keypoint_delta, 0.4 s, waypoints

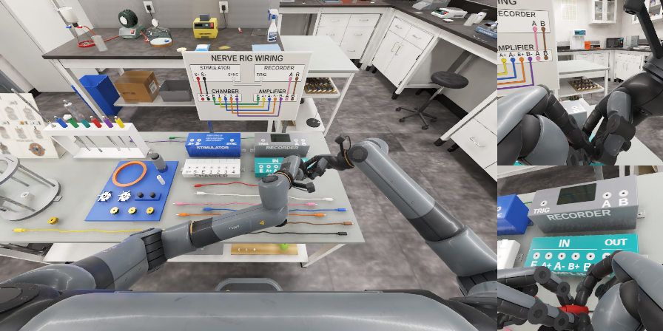R 211 532 370, -72 60 -35, 4 54 84, 0, tips 16 35 107, 25 55 109, 6 45 63, -14 42 57. L 202 507 366, 64 74 21, -2 28 -96, 0, tips 14 -38 122, 23 -42 122, 6 -58 124, -13 -40 62. Base. Head 0 52. Camera 662, 0 79 62, 100 0 0

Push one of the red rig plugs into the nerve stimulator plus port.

R500500500500500500500500500t505509496i499490493m500500500r500500500 L500500500501501499501501499t505481493i500505498m500511496r500499496 B500500500
